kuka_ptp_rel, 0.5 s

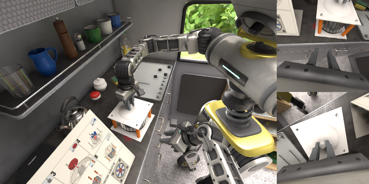R joints 74 43 -75 107 80 -97 -74, 425 -169 993, 0 0 -100, 69 72 0, 20. L joints 53 38 -97 138 10 -67 61, 306 -3 930, 48 -51 -71, -73 -68 0, 30. Torso joints 478. Base. Camera 441 306 1491, -10 -74 -66, -98 20 -8

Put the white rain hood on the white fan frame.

R: PTP_REL {A1 -0.59, A2 -0.01, A3 -0.29, A4 -0.15, A5 -0.62, A6 0.58, A7 -0.14}
R: GRIP(0.4)
